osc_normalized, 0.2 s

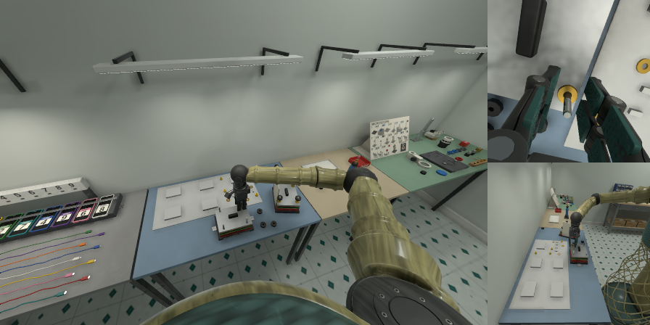R 650 -185 86, 0 0 -100, 100 -2 0, 32. Base. Camera 131 -28 830, 73 -25 -64, -32 -95 0

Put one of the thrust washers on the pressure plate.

[0.002, -0.002, 0.047, 0.000, 0.000, 0.000, 0.42, 0.000, 0.000, 0.000]
